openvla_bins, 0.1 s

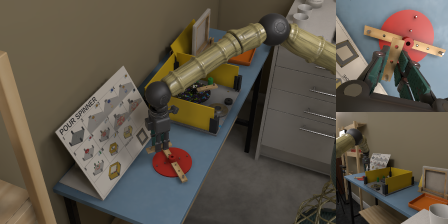R -29 117 1573, 2 77 64, 40 59 -71, 21. Base. Camera 1173, -1 -77 -64

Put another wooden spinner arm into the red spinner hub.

126 138 125 128 128 128 1 128 128 128
